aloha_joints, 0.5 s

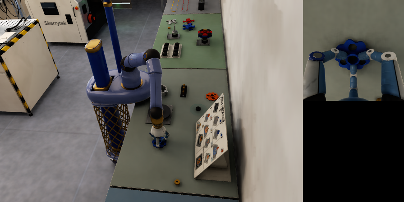R joints 39 53 -30 92 35 44 -55, 316 -440 7, 0 0 -100, 87 -50 0, 29, tips 0 -25 132, 18 11 132, -18 11 132. Torso joints 586. Base. Camera 550 -1479 1249, -18 74 -65, 98 16 -9
[0.683, 0.933, -0.517, 1.610, 0.607, 0.761, -0.952, 0.20, 0.000, -0.025, 0.132, 0.018, 0.011, 0.132, -0.018, 0.011, 0.132, 0.586, 0.000, 0.000, 0.000]

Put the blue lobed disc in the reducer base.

[0.619, 0.770, -0.606, 1.631, 0.526, 0.902, -0.950, 0.09, 0.000, -0.017, 0.128, 0.006, 0.003, 0.124, -0.005, 0.003, 0.124, 0.586, 0.000, 0.000, 0.000]
